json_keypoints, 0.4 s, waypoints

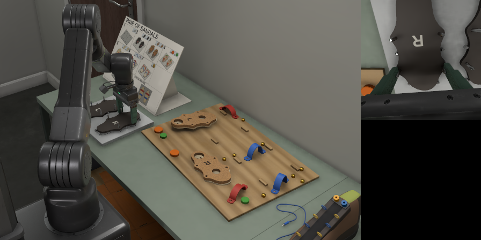R 497 420 43, 0 0 -100, -1 100 0, 88. Base. Camera -298 -968 1071, 50 66 -55, 79 -61 -1
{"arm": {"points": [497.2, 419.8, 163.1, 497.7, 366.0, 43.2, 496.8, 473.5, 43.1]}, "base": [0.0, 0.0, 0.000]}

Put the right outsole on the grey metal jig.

{"arm": {"points": [497.7, 419.5, 157.6, 498.4, 359.4, 37.5, 496.6, 479.9, 37.7]}, "base": [-0.1, 0.2, 0.000]}
